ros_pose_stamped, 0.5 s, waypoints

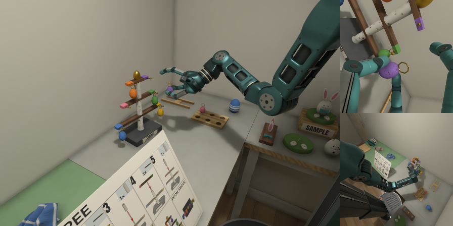R 577 -26 234, 89 22 -41, 42 -76 49, 64, tips 0 -24 152, 62 36 153, -21 12 153. Base. Camera 52 612 617, 54 -66 -53, -77 -64 1
pose: {position: {x: 0.5770, y: -0.0260, z: 0.2341}, orientation: {x: 0.771, y: 0.331, z: 0.537, w: 0.089}}
gripper: {position: 0.0637}
thumb: {thumb_x: 0.0000, thumb_y: -0.0241, thumb_z: 0.1522}
index: {index_x: 0.0624, index_y: 0.0360, index_z: 0.1530}
middle: {middle_x: -0.0211, middle_y: 0.0122, middle_z: 0.1526}
base: {forward: 0.0000, left: 0.0000, turn_left: 0.000}

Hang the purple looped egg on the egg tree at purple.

pose: {position: {x: 0.6046, y: 0.0302, z: 0.2704}, orientation: {x: 0.720, y: 0.412, z: 0.558, w: 0.023}}
gripper: {position: 0.0492}
thumb: {thumb_x: 0.0000, thumb_y: -0.0165, thumb_z: 0.1498}
index: {index_x: 0.0623, index_y: 0.0358, index_z: 0.1527}
middle: {middle_x: -0.0113, middle_y: 0.0061, middle_z: 0.1482}
base: {forward: -0.0006, left: 0.0000, turn_left: 0.000}
